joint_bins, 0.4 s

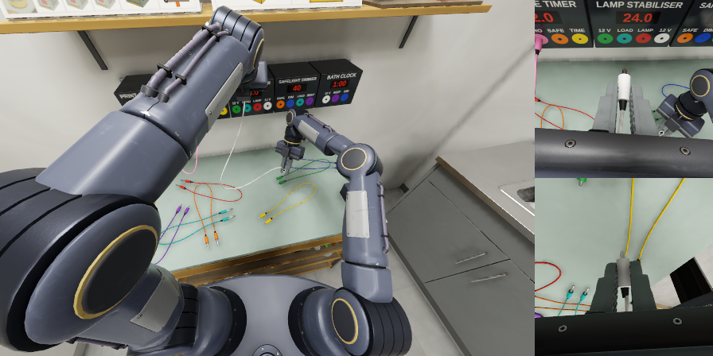R joints -1 68 29 41 -29 99 61, 577 -77 163, -37 17 -91, -58 -81 8, 12. L joints -79 31 -65 72 -12 56 28, 553 64 512, 73 7 -68, 10 -100 0, 12. Torso joints 571. Base. Head 0 50. Camera 51 0 740, 64 0 -77, 0 -100 0

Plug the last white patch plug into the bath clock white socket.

125 105 115 144 98 130 87 1 131 136 131 133 134 125 132 0 127 128 128 128 128 128
